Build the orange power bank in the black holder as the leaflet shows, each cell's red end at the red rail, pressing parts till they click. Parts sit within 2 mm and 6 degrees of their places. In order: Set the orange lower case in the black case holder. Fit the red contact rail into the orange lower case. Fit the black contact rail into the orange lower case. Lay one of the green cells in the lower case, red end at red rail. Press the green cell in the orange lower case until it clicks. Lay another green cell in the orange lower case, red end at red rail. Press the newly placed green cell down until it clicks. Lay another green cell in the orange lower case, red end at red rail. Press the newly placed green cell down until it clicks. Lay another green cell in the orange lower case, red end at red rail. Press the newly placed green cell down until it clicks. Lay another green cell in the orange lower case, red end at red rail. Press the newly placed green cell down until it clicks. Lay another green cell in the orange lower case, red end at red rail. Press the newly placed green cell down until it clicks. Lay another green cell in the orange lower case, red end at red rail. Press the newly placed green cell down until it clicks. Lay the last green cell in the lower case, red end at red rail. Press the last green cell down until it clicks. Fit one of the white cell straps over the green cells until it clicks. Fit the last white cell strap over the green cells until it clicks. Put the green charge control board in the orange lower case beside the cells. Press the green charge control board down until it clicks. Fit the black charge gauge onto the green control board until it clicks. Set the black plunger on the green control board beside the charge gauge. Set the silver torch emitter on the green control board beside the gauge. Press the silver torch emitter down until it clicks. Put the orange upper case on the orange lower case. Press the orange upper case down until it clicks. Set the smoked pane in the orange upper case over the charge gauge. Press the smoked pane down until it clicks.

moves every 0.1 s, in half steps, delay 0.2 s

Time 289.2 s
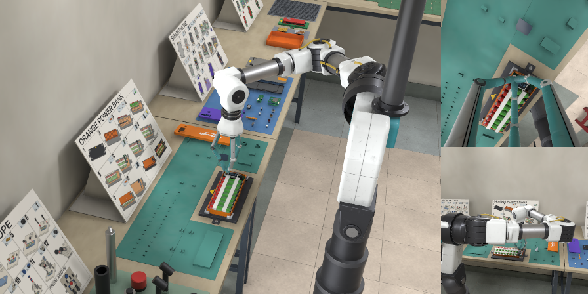C533 R522795670500600500596500473000t500495699i504503700m495503699e597708715

hold
Rm509495497
R503508498
R502502499
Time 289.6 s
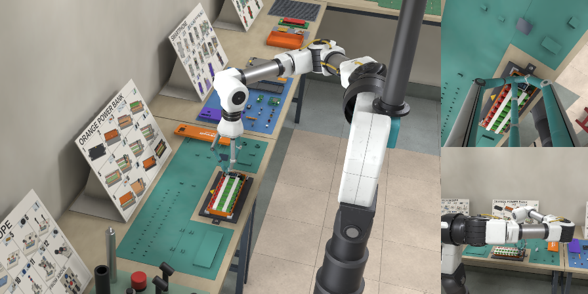C533 R522795670499600500596501473000t500496699i503502699m496503699e597708715

R502496499
R502492499
R502496499i490493496
R500500497
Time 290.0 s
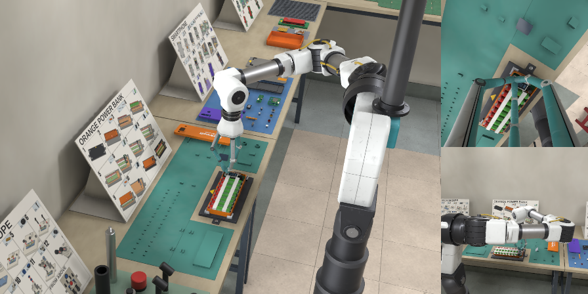C533 R522795670500600500596500473000t500495699i504503700m495503699e597708715

R500502497i489493495m510494496
hold
hold
hold
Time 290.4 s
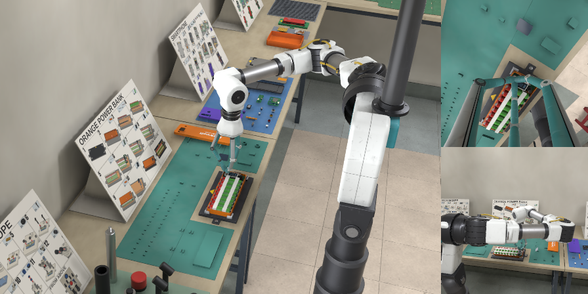C533 R522795670500600500596500473000t500495699i504503700m495503699e597708715

R503494498
R506490495
R520490487
R534496479t500508497i488493495
R536504481t500509496i487492494m512493495
